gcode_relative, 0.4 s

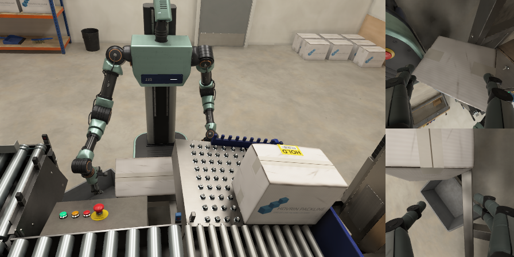R 456 -354 466, -35 17 -92, 93 -2 -36, 92, tips 0 -55 145, 12 54 147, -12 54 146. L 275 144 399, 31 -71 -64, 87 -6 49, 126, tips 0 75 145, 12 -74 147, -12 -74 147. Camera 1452 -63 1613, -77 15 -62, 14 99 7

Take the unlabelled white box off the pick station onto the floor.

T1 G91 G1 X6.6 Y-5.5 Z-29.2 A-5.4 B3.1 C-13.4 S91.8
T2 G91 G1 X47.2 Y-10.8 Z-27.0 A4.9 B-4.9 C3.0 S126.1
